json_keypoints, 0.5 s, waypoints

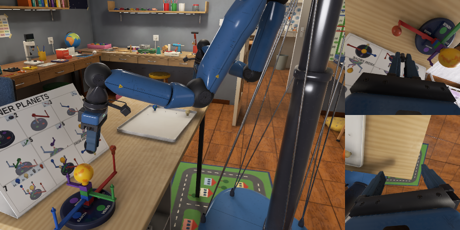R 476 -298 139, 16 -3 -99, 56 -82 12, 94. L 443 579 145, 16 7 -98, -43 90 -1, 15. Base. Camera -106 1075 535, 44 -81 -38, -88 -48 2
{"right": {"points": [456.2, -294.3, 257.6, 444.0, -251.3, 132.5, 508.0, -344.7, 146.1]}, "left": {"points": [423.1, 570.3, 263.1, 435.3, 594.4, 144.9, 450.3, 562.6, 145.2]}, "base": [0.0, 0.0, 0.000]}

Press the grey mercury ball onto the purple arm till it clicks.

{"right": {"points": [456.3, -294.5, 257.6, 444.0, -251.5, 132.5, 508.0, -344.8, 146.1]}, "left": {"points": [407.8, 657.8, 271.0, 420.1, 679.9, 152.9, 433.7, 654.9, 153.1]}, "base": [-0.1, 0.2, 0.000]}
